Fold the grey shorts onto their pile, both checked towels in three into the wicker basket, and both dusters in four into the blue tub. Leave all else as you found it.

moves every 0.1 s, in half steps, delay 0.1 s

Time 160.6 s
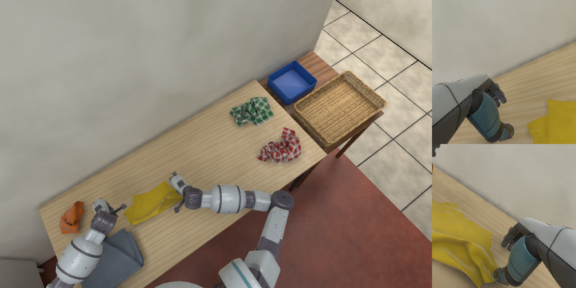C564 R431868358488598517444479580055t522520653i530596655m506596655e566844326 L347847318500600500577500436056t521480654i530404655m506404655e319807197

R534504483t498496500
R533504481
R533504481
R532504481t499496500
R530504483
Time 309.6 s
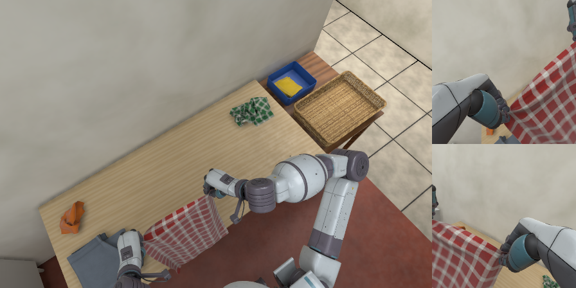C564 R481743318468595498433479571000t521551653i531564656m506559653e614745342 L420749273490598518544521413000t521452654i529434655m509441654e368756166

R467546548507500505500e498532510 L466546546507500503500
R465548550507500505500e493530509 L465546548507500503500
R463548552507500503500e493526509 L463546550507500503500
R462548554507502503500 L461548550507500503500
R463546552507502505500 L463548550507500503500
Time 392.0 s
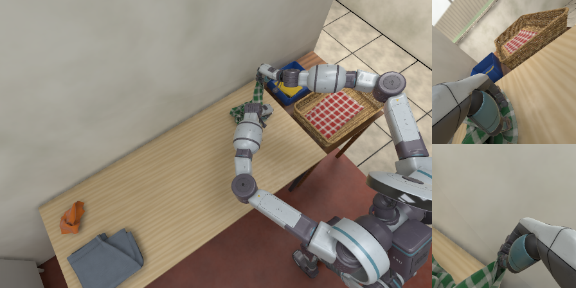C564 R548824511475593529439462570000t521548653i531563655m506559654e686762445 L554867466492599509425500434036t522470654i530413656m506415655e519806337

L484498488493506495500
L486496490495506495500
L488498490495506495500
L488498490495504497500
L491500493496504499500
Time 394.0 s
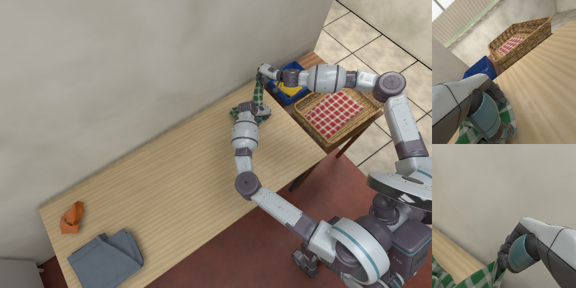C564 R548824511475593529439462570000t521548653i531563655m506559654e686762445 L552871466497600506417501444053t521479653i530406655m506406654e524810341

hold
L500504500
hold
Li500499500
Lt500496500i500503500m500503500
Lt500494500i500505500m500505500
Lm500505500
Lt500495500i500505500m500505500
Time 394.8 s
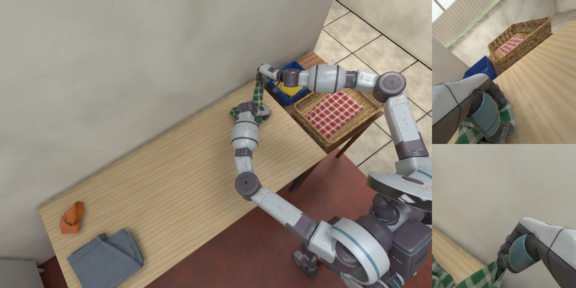C564 R548824511475593529439462570000t521548653i531563655m506559654e686762445 L552871466497600506417501444045t521475653i530409655m506409654e524810341

Lt500496500i500505500m500505500
Lt500496500i500505500m500505500
Lt500496500i500505500m500505500
Lt500496500i500505500m500505500
Lt500495500i500505500m500505500
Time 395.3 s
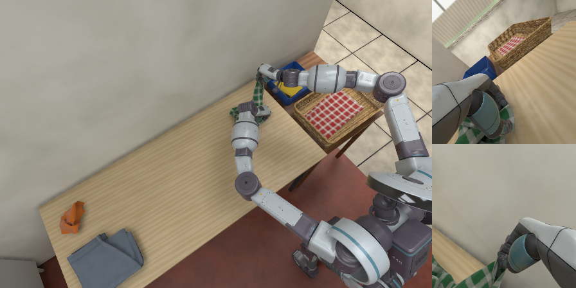C564 R548824511475593529439462570000t521548653i531563655m506559654e686762445 L552871466497600506417501444033t522469653i529415655m506417654e524810341

Lt500495500i500505500m500505500
Lt500495500i500505500m500505500
Lt500495500i500505500m500505500
Lt500495500i500506500m500505500
Lt500495500i500506500m500505500
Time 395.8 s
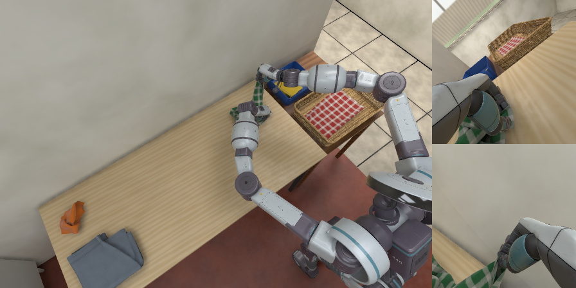C564 R548824511475593529439462570000t521548653i531563655m506559654e686762445 L552871466497600506417501444018t522462653i529422655m506425655e524810341

Lt500495500i500506500m500505500
Lt500495500i500506500m500505500
Lt500495500i501506500m500505500
Lt500495500i501507500m500506500
Lt500494500i500507500m500506500
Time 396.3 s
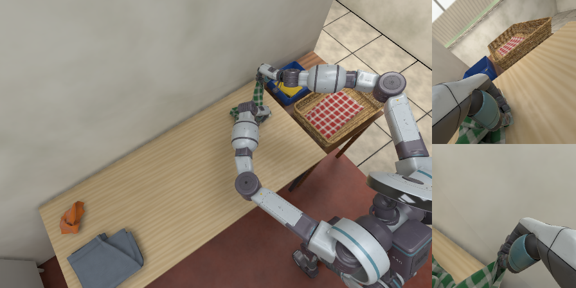C564 R548824511475593529439462570000t521548653i531563655m506559654e686762445 L552871466497600506417501444003t522455654i530431655m506433655e524810341

Lt500493500i500507499m500506500
Lt500491497i499508497m500503498
Lt502476492i499519493m501509496
Lt504464484i498527488m502513493
Lt505459481i498530486m502515492
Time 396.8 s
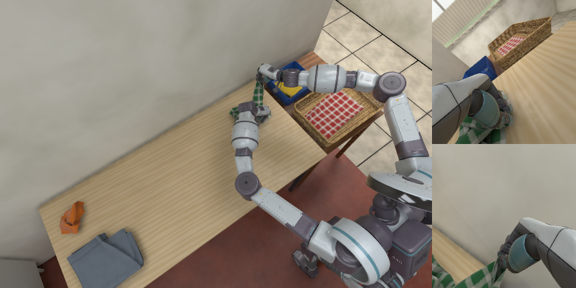C564 R548824511475593529439462570000t521548653i531563655m506559654e686762445 L552871466497600506417501444000t521454655i531434656m506437655e524810341

Lm501514492
hold
hold
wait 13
L498500500
L498490500
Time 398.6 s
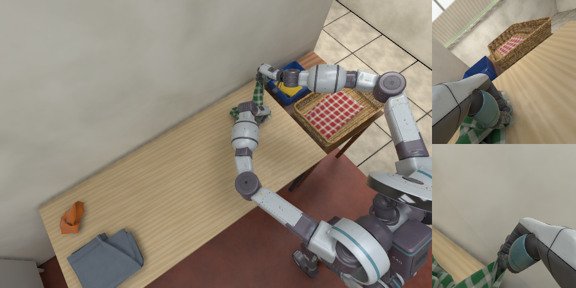C564 R548823511475593529439462570000t521548653i531563655m506559654e686762445 L552871466497600506417501444000t521454654i530435656m509437655e524810341

L498482500e493484497
L500474498
L500472498
L500472500
L500474500
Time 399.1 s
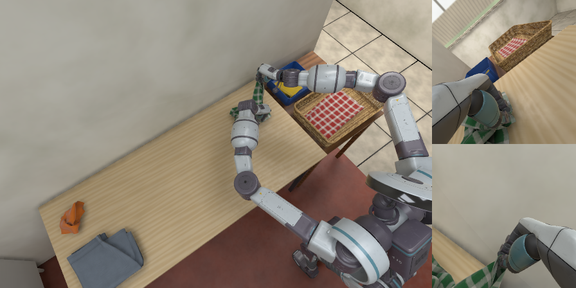C564 R548824511475593529439462570000t521548653i531563655m506559654e686762445 L551866466497600506417500444000t521454654i530435656m509437655e522807340

L500478500
hold
hold
hold
L500500500
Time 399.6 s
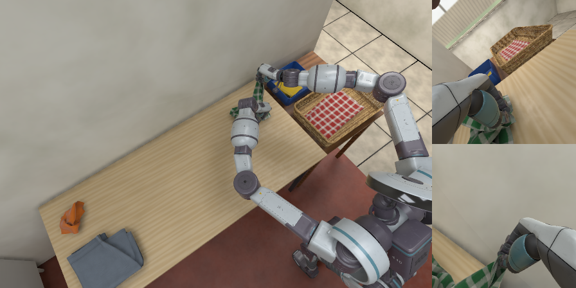C564 R548824511475593529439462570000t521548653i531563655m506559654e686762445 L551862466497600506417500444000t521454654i530435656m509437655e522805340

L500498498
R508494499498500500500 L497488494
R518486497496498503500 L495478491502500500500
R528476496497496505500 L494466487
R534470495497496505500 L493456481e481478481
R540462494495496505500 L490444477502502500500e476470475
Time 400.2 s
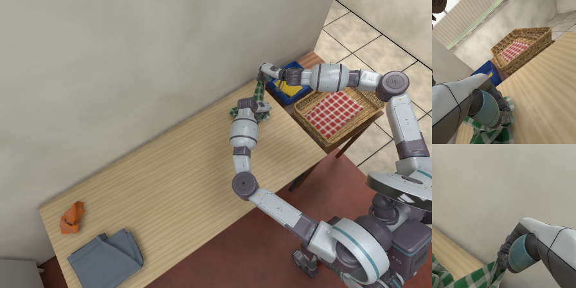C564 R551821511474593527439463569000t521548653i531563655m506559654e691761445 L550858464497600507417501444000t521454654i530435656m509437655e520804338

R545458491493494507500 L488438474
R549456487491494507500e562480497 L487436470502502500500
R549452487491494507500e562480495 L487430470504500499500
R544450481491492507500e560482493 L489428467504502499500
R539452476493492507500e555482492 L487432466504502499500
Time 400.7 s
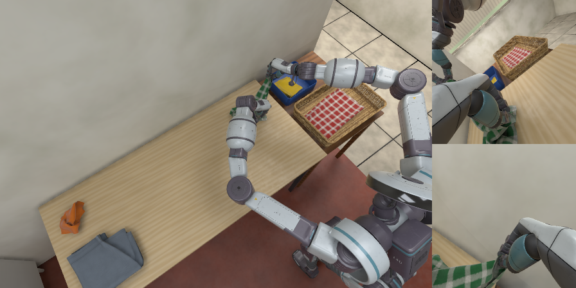C564 R562810508467592520438462569000t521548653i531563655m506559654e706756444 L547841457496599510417502445000t521454654i530435656m509437655e513796331

R532452471493494507500e549482491 L487432466504502499500
R527452468493494507500e543486491 L487432466504502499500
R525452466493494507500e547486489 L486432464506502499500
R527450464495494507500 L486430464506502499500
R529452463495496507500 L486432462506502499500
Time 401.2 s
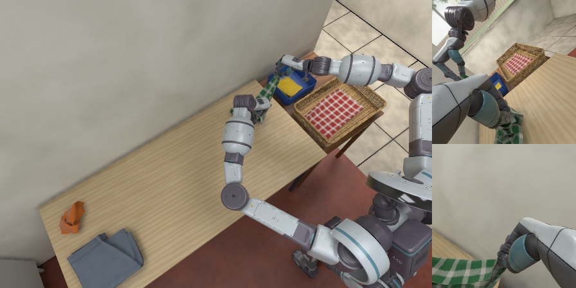C564 R570797500459590513436462567000t521548653i531563655m506559654e720752442 L544822448497599515416505446000t521454654i530435656m509437655e507789321

R527452464495496507500 L488432463506502501500
R527452464493494507500 L488432463504502501500e485474466
R527452462493494507500 L488432461504502499500e485470466
R527450462495494505500 L488432461506502499500e484470464
R527452462495494505500e536492486 L488434461506502501500
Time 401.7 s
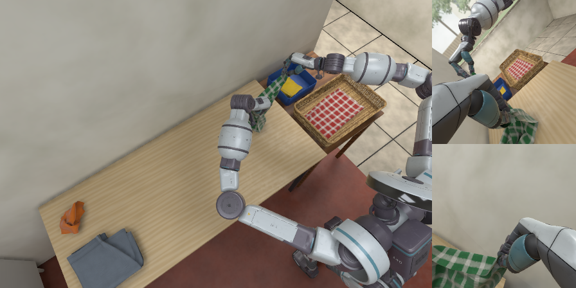C564 R577784489453588507436460566000t521548653i531563655m506559654e731751438 L540804439497598520415508448000t521454654i530435656m509437655e502783312

R527448462495494507500e540488484 L490432463506502501500
R527450464495496507500 L490430463506502499500
R525452462495496507500 L490432463506500499500m498514493
R525452462495494507500 L490432463506500499500
R522452460495494507500 L492432463508500497500
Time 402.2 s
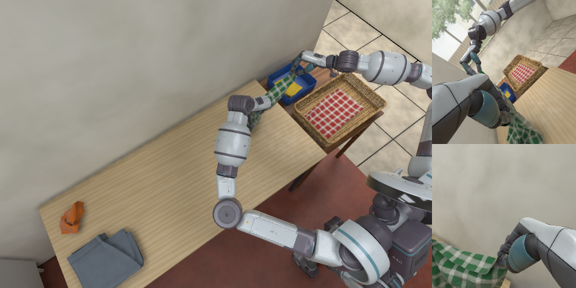C564 R584771479447585502436459565000t521548653i531563655m506559654e741749435 L537786429496596527414511450000t521454654i530435656m509437655e499777303

R520450460495496507500e521514495 L492432463508500497500i498528487
R516450459495496505500 L492432463508500497500
R516452459495496505500 L492430463508498497500e494476471
R516450457495496507500 L494432462508498499500e495472468
R516450457495496507500e517502493 L496430462508500499500e498474472
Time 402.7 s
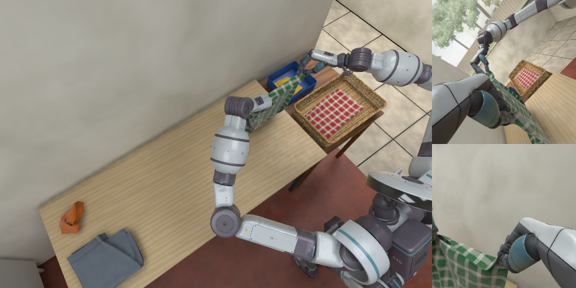C564 R589757468443582496436458564000t521548653i531563655m506559654e748751432 L535767419499594534415516450000t521454655i530436655m509437655e497772295

R516446459497496507500e514514498 L499426464508500497500
R517458463495496505500 L497438468506498497500
R515446465497496509500 L500428472510498497500
R517450465497496507500 L502430471512498496500
R519448465497496507500 L502430471512498496500e499482482
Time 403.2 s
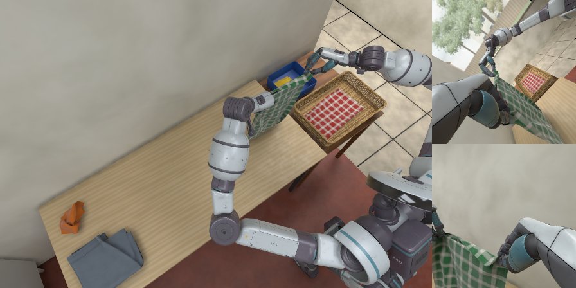C564 R592744457437578492437456563000t521548653i531562655m506559654e752752431 L534748411500591541416522451000t521454655i530436655m509437655e496766289

R517448467497496507500e508508499 L502432473510498497500e502478484
R516456473497496507500e506514501 L503442477508498497500e502482486
R511466480497496507500e506506499 L504452483508500497500e502486490
R508474485 L502464490506500497500
R506478489498498502500 L500470490506498497500
